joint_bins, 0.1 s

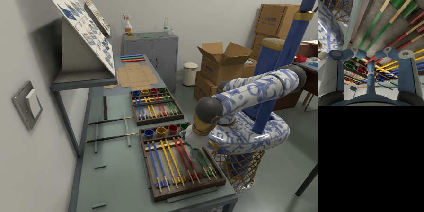R joints -98 55 -84 98 37 87 5, 359 258 61, -6 -33 -94, 100 4 -8, 24, tips 0 -20 133, 17 10 132, -17 10 132. Torso joints 418. Base. Camera 608 693 569, -21 -81 -54, -97 25 0

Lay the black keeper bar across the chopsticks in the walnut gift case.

136 129 127 123 120 130 113 47 128 128 128 128 128 128 128 128 128 128 128 128 128
